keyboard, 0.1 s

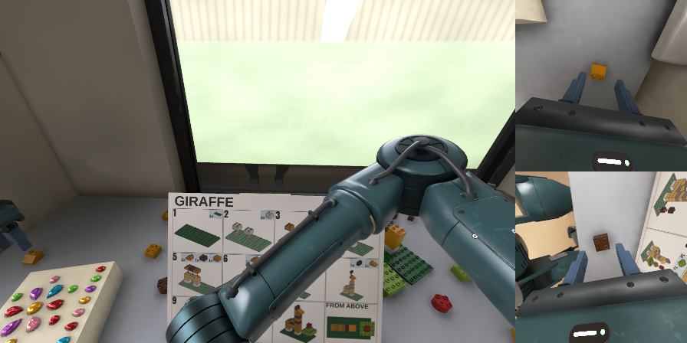R -47 442 85, -1 100 1, -18 -1 98, 51. L -630 442 365, 0 100 0, -100 0 10, 52. Base. Camera 1255, 0 52 86, 100 0 0

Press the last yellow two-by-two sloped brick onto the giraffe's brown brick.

L> f1 w1
